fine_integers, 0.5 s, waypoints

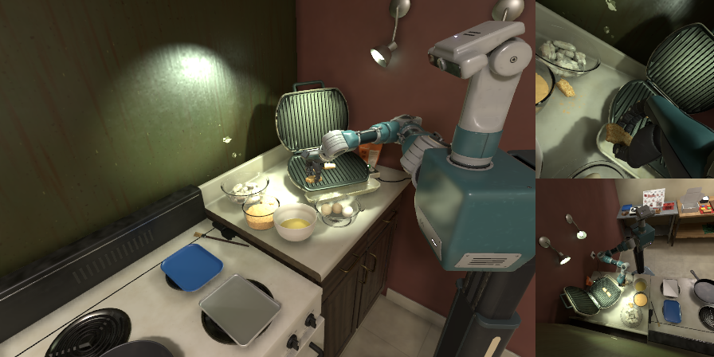R 344 -449 150, 3 -9 -100, 43 -90 9, 22, tips 15 26 125, 24 62 126, 6 63 126, -10 40 64, -22 39 58. Base. Camera 394 557 714, 11 -87 -49, -99 -9 -7
34382,-44936,14989,29729,6753,176,2221,1460,2555,12456,2416,6207,12595,628,6345,12575,-981,4012,6441,-2151,3941,5783,0,0,0

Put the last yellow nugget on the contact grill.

27034,-55722,14964,29636,5922,188,717,1521,3092,12366,2378,5967,12488,607,6112,12534,-980,4013,6348,-2089,3941,5713,3,-5,0
